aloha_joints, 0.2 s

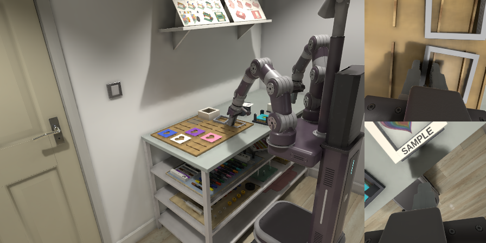R joints 43 -9 21 124 3 38 -16, 270 -373 914, 9 -5 -99, -48 -88 -1, 0. L joints -24 13 39 89 -18 23 37, 481 34 831, 32 -1 -95, -4 -100 0, 20. Torso joints 579. Base. Camera -432 1190 1445, 72 -58 -37, -65 -75 -8
[-0.411, 0.219, 0.676, 1.556, -0.310, 0.398, 0.642, 0.21, 0.743, -0.151, 0.359, 2.166, 0.049, 0.668, -0.278, 0.00, 0.579, 0.000, 0.000, 0.000]

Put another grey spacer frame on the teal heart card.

[-0.414, 0.219, 0.677, 1.553, -0.317, 0.403, 0.658, 0.09, 0.743, -0.151, 0.359, 2.166, 0.049, 0.668, -0.278, 0.00, 0.579, 0.000, 0.000, 0.000]
